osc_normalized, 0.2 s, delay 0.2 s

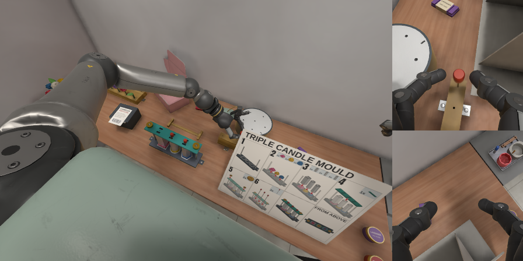R 602 -377 1133, 48 -33 -81, -49 -87 6, 52, tips 0 -36 145, 23 103 129, 0 34 146, -23 103 129. L 559 47 930, 15 -75 -64, -99 -16 -4, 29, tips 0 25 145, 23 -100 131, 0 -22 146, -23 -103 129. Base. Head 29 56. Camera 118 34 1532, 49 27 -83, 48 -88 0

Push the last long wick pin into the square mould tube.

[0.000, 0.000, 0.000, 0.000, 0.000, 0.000, 0.16, 0.000, 0.000, 0.000, 0.000, 0.000, 0.000, 0.000, 0.000, 0.000, 0.000, 0.000, 0.000, -0.004, -0.008, 0.000, 0.000, 0.000, 0.000, 0.53, 0.000, 0.000, 0.000, 0.000, 0.000, 0.000, 0.000, 0.000, 0.000, 0.000, 0.000, 0.000, 0.000, 0.000, 0.000, 0.000, 0.000]
